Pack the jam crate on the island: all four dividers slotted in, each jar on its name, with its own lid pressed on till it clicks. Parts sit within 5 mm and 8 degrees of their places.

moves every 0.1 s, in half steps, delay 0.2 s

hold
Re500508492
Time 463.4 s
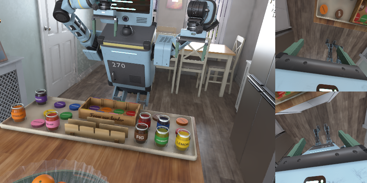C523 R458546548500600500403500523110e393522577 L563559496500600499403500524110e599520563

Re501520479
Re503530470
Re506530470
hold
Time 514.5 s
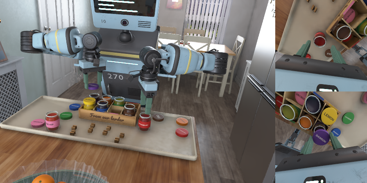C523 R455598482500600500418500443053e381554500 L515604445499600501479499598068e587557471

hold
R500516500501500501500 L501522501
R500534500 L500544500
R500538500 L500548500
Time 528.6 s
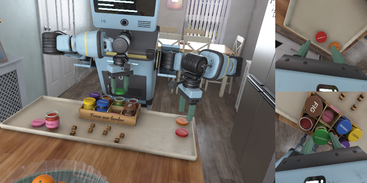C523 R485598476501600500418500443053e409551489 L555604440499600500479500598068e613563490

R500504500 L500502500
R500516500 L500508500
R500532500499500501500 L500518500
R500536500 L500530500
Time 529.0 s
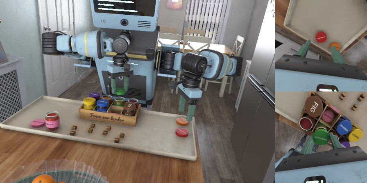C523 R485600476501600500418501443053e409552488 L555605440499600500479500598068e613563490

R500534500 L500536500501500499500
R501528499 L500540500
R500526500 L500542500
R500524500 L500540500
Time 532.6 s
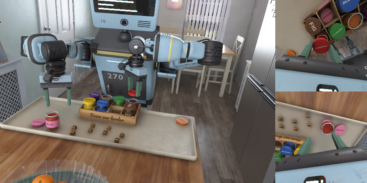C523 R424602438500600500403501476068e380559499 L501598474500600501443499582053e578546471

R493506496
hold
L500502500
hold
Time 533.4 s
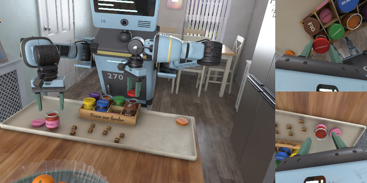C523 R421605436500600500402500478068e379561499 L501600474499600501443499582053e578547471

R501516501 L497534500
R500518500 L500528500
R500518500 L500524500
R500518500 L500524500
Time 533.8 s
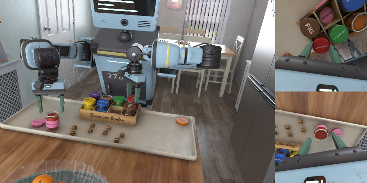C523 R422608436500600500402500478068e379562499 L501607474500600500443500582053e578551469

R500516500 L500524500e499504499
R501514499 L500530500
R500514497 L500536500
R500512497 L500538500
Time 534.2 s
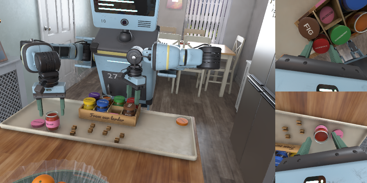C523 R422611436500600500402500478068e379564499 L501609474500600499443500582053e578551469

R500510497 L501532501
R500508497 L501506501
R499506499 L501488501
R500504500 L501484501
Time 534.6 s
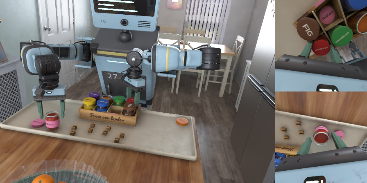C523 R422613436500600500402500478068e378565499 L501611474500600500443500582053e578552469

hold
hold
R500500500500500500472 L499498499500500500515
hold
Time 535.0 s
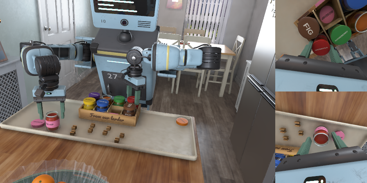C523 R422614436500600500402500478068e378565499 L501609474500600500443500582053e578551469

hold
hold
R500496500 L501496501
R506474503 L503472500
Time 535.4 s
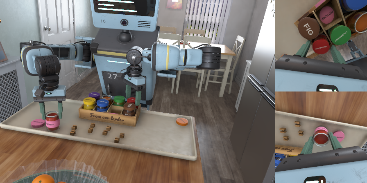C523 R422614436500600500402500478051e378565499 L501609474500600500443500582068e578551469

R516448507500498500500 L511450497500500500491
R542438517499492499500 L544450491
R567440527500488500500 L579464486500502500500e576498536
R583448534501486501500e531466488 L598480483e592510545
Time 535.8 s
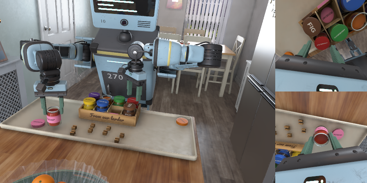C523 R426605437500600499403500476051e380561499 L505601473500600500443500582059e582548472

R589454534500484500500e536466487 L604492480500502500500e592524548
R588462535500484500500 L601500480e587532551
R586466537500484500500 L600504478501502499500e581534554
R588466535500484500500 L598506480e574530558
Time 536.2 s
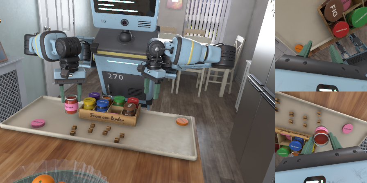C523 R444596445500600500406500465051e388555496 L527598469499600500444500583059e602553482

R592468537501484499500 L601508480500502500500
R592472537500484500500 L598512480500504500500
R590476538500482500500 L593516483
R589484537500482500500 L572524488
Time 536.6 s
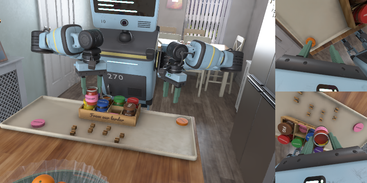C523 R463589453500600500411500454051e399550492 L548600465499600500446499584059e617561496

R583494534501484499500 L548526490499500499500
R565510525501488499500 L522518494
R540524516500494500500e525504493 L507506498
R517520508e507502498
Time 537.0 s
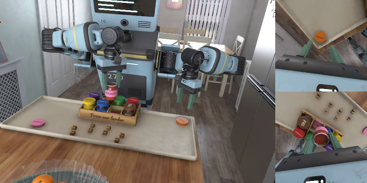C523 R481588460500600500417500444051e411549489 L560604463500600500447500585059e623566503

R504506504500498500500
R500500500
hold
R500502500 L499504499
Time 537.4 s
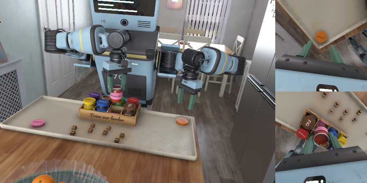C523 R483591461500600500418500442051e412549489 L560605463500600500447500585059e623566503

R500520500 L499520499
R500542500499498499500 L500540500
R500558500 L501558501
R500560500 L500566500
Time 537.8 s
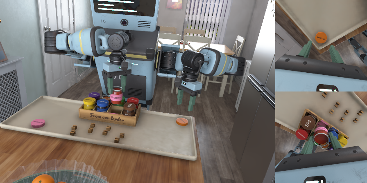C523 R483596461500600499419500442051e412552488 L560609462500600500446500584059e623567503

R500558500 L500564500
R500550500 L500554500
R500540500 L500540500
R500528500 L500528500
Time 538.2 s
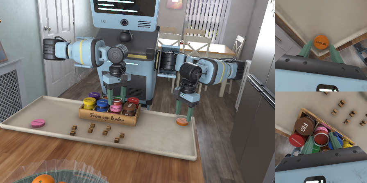C523 R483608461500600499419500442051e410558487 L560622462500600500446500584059e624571504

R500514500 L500516500
hold
R499500501
R499500501501500499517 L500498500500500500483
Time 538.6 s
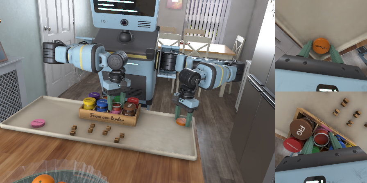C523 R483612461500600499419500442051e410561486 L560626462500600500446500584059e624572504

hold
hold
hold
R500496500 L500496500
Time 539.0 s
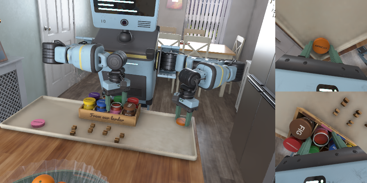C523 R483612461501600500419501442068e410561486 L560626462500600500446500584053e624572504

R500472500e507478504 L499472501e500486500
R494448497499502501500 L490446502e494476495
R462446491499508501500 L461436507
R424462484500514500500 L430444514
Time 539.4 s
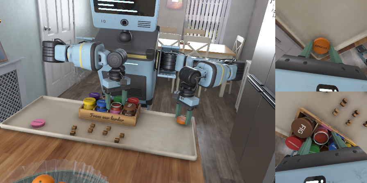C523 R483606461500600499418500442068e410557487 L559620462500600500446500584053e623570504

R402476476501518499500 L410452517
R397488475501520499500 L403462519500498500500
R402494476501518501500e432498529 L403468519e433460434
R402496476500518503500 L403472519501498501500e429456439
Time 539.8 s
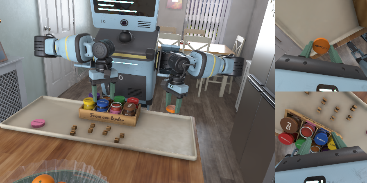C523 R464600456501600500412501453068e396556492 L541609466500600500446501584053e614562491

R399498477500520500500 L402472520
R397500475500520500500 L400474519
R397500475500518500500 L400476519499498501500
R399500477500518500500 L400476519e405462461
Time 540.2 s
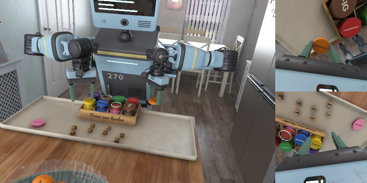C523 R442600451501600500406501466068e382557498 L520603470500600500445500584053e596554478

R402502476500520500500 L400478519e404462468
R402504476500520503500 L400480519500498500500e400468472
R402508476500518503500 L399482520e399472479
R406514478500518500500 L399484520e399478485
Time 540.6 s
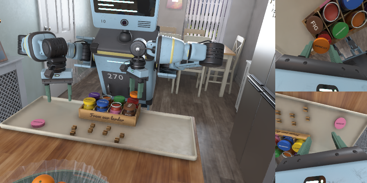C523 R421600446501600500402501479068e373558505 L499599474500600500444500583053e575546470

R424518484500514500500 L400486519e401482492
R449520488499510501500 L404494517501498501500e407486497
R474514492 L426508515e425498498
R493504496 L449518510
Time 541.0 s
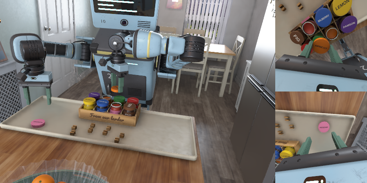C523 R405604442500600500401500490068e368561509 L477596478500600501443500582053e553542468

R503500500500500500500 L476514505499500501500
hold
R501500501 L500500500
hold
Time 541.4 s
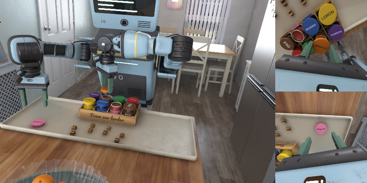C523 R404604442500600500400500490068e368562509 L470598479500600500443500582053e546543468

L501504499
L500516500
R500504500 L501530501
R501530499 L501536501
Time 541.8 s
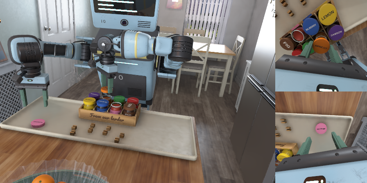C523 R404604442500600500400500490068e368562509 L470600479500600500443500582053e546543467

R501562499 L500534500
R500578500 L500528500
R500580500 L500526500
R500564500e496522502 L500524500
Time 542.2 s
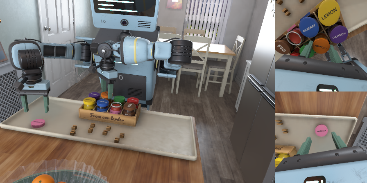C523 R404615442500600500400500490068e367567509 L470607479500600500443500582053e546547466

R500546500500500500474 L500524500
R499524499 L500530500
L500534500
L500536500
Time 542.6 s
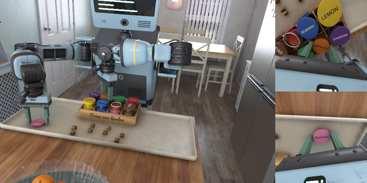C523 R404625442500600500400500491053e366570509 L470609479499600500443500582053e546548466

L501532501
L501516501e497502500
L501500501503502497515e500492503
L501498501
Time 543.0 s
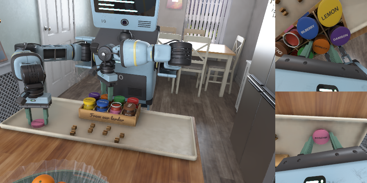C523 R404625442500600500400500491053e366570509 L470609479499600499442500582053e546548466

L500498500
R500504500
R501500501
R507476501
R517450502500496500500
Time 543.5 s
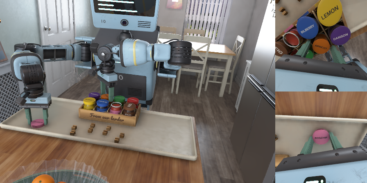C523 R404625442500600500400500491053e366570509 L470609479500600500443500582068e546547466

R546436510500490500500
R573442519500486500500 L503494500
R590448521500484500500 L506472497500498500500
R594456522501484499500e535470475 L515448492500494500500e507490504
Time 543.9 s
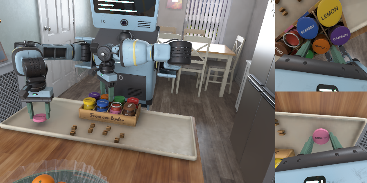C523 R411615443500600500401500486053e369565507 L470609479500600500443500582068e546547466

R597462522501482499500 L545446482500484500500e553476508
R596468524500482500500 L575456469501474501500e584474513
R600470525500482500500 L594466461500470500500e601484515
R601470523500482500500 L596472461500468500500e598494518
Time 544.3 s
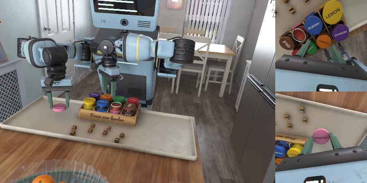C523 R431606448500600500404500473053e377560501 L477599477500600500436500577068e556543468

R600474522500482500500 L596478461500468500500e597500522
R600474522501480499500 L598478460500468500500e596504526
R600476525501480499500 L598480460500468500500e590508530
R600480525500482500500 L596482461500466500500e582510533
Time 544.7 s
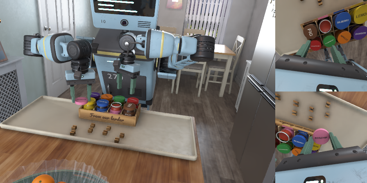C523 R452600454500600500408500460053e390555494 L498593468499600500420499560068e578543473

R601486523500482500500 L598482460500466497500e579512536
R596492521500482500500 L592482463500470497500e566512535
R576504519500486500500 L577484468500474500500
R551516512499490499500 L556488475500480500500
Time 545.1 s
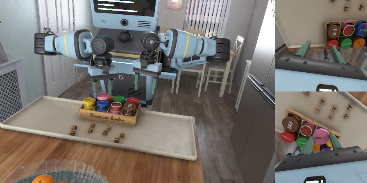C523 R474596459500600500415500448053e406552489 L519589460499600500408499539068e594545480

R524516506 L529494486
R507506501501498499500
L500500500
hold
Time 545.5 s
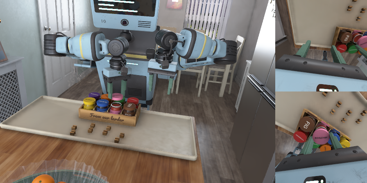C523 R483598461500600500418500443053e411553488 L529587456499600500404499528068e600547483

R500504500
R499524501 L500500500500498500500
R496544502499500499500
R497546500 L499500499500500500500
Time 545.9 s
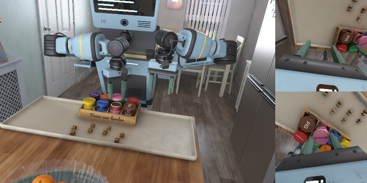C523 R483599461500600500418500443053e411554487 L529587456499600500404499528068e600547483

R499538499
R500530500
R500526500
R500528500
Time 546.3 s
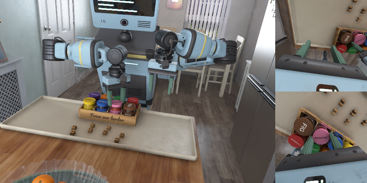C523 R483608461501600500418501443053e410558487 L529587456499600500404499528068e600547483

R500534500 L500502500
R500536500
R500532500
R500516500
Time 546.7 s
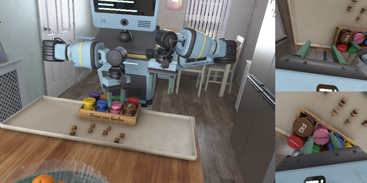C523 R483608461502600498418500443053e409559487 L529587457499600500404499528068e600547483

R500500500503500503515
R500498500
hold
R499498501
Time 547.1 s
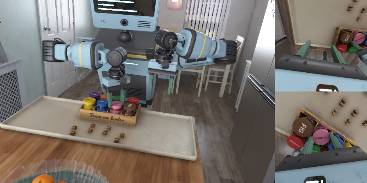C523 R483608461500600499418500442061e410559486 L529587456499600500404499528068e600547483

R499494501
R497472500e497480506
R489452503500504500500e493466510
R458448510500514500500 L500500500
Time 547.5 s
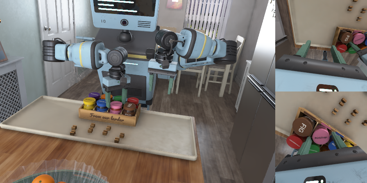C523 R483607461500600500418500442068e410557487 L529587456499600500404499528068e600547483

R427456517500524500500
R407466520500532500500
R406476522501534499500
R406480522503534500500
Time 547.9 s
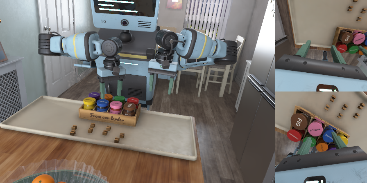C523 R472597464500600499412500453068e398552492 L529587456499600500404499528068e600547483

R405482523501532501500e420492548
R402484523501534501500e421490555
R405486523501534501500
R406486522501532501500
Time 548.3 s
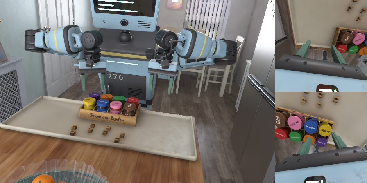C523 R451593468501600499403500477068e380550502 L529587456499600500404499528068e600547483

R410484520500530500500
R427488517500526500500
R445490512501520501500
R472494507501510501500
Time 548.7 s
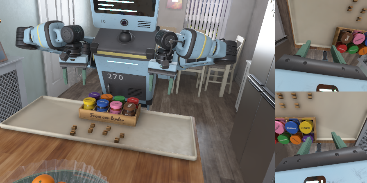C523 R431590473501600500400501500068e366552514 L529587456499600500404499528068e600547483

hold
hold
hold
hold
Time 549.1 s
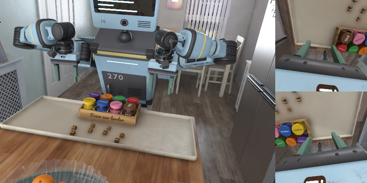C523 R426589474500600500400500507068e364552516 L529587456499600500404499528068e600547483

hold
hold
hold
hold
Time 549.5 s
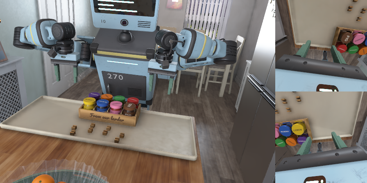C523 R426589474500600500400500507068e364552516 L529587456499600500404499528068e600547483

hold
hold
hold
hold
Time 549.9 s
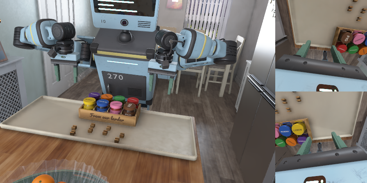C523 R426589474500600500400500507068e364552516 L529587456499600500404499528068e600547483

done
